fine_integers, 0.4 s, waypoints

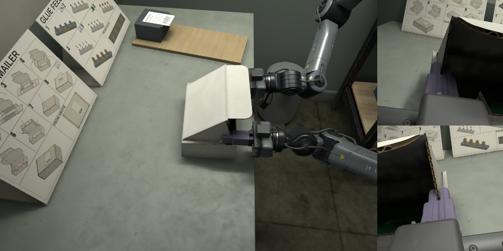R 543 -109 90, 100 -8 -5, -8 -100 0, 3. L 568 117 97, 99 -11 -2, -11 -99 -2, 2. Base. Camera 689 629 791, -2 -63 -78, -100 3 0
54330,-10863,9001,22356,-843,21291,288,56796,11710,9724,21874,-1419,21550,180,0,0,0

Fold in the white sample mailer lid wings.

54331,-10861,9008,22367,-838,21270,1179,56499,11635,9087,22095,-1546,21142,124,7,7,3
